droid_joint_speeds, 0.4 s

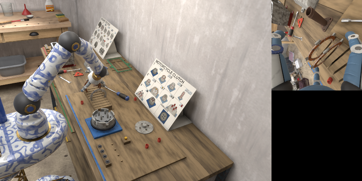R joints 0 36 17 111 66 36 52, 506 276 105, 9 71 -70, -7 -69 -72, 142, tips 0 -94 139, 76 44 143, -76 44 143. Torso joints 534. Base. Camera -36 -923 919, 51 66 -56, 82 -57 7

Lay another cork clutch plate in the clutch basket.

[0.00, 0.00, 0.00, 0.00, 0.00, 0.00, 0.00, 0.03, 0.000, 0.000, 0.000, -0.026, -0.014, 0.010, 0.025, -0.013, 0.010, 0.000, 0.000, 0.000, 0.000]
